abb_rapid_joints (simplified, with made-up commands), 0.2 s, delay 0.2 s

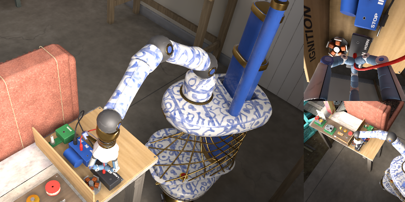R joints -16 52 31 66 -29 67 -142, 563 314 794, 5 -1 -100, -98 -17 -5, 2, tips 0 -8 133, 9 6 133, -8 5 134. Torso joints 389. Camera 704 959 1787, -29 -66 -70, -95 30 11
MoveAbsJ [-16.4,52.0,31.3,66.3,-28.9,66.9,-141.7], v10, fine, tool0;
g_MoveTo 2.1;
Set_thumb [0.0,-7.6,132.7];
Set_index [8.8,5.6,132.9];
Set_middle [-7.7,5.2,133.6];
Set_torso [389.4];

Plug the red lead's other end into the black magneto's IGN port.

MoveAbsJ [-16.4,51.5,31.5,66.2,-28.7,67.7,-141.8], v10, fine, tool0;
g_MoveTo 28.4;
Set_thumb [0.0,17.0,109.3];
Set_index [-21.5,-12.0,95.6];
Set_middle [22.5,-13.0,95.0];
